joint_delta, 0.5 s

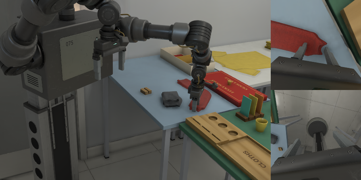R joints 133 8 -85 126 -69 40 -143, 315 -36 380, 0 0 -100, 0 -100 0, 110. L joints 97 13 129 106 44 -5 -9, 362 561 16, -3 10 -99, 28 -96 -11, 58. Torso joints 745. Base. Camera 1056 -813 822, -56 70 -43, 77 64 3

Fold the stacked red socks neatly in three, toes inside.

L495522492481507507491466 B500500500
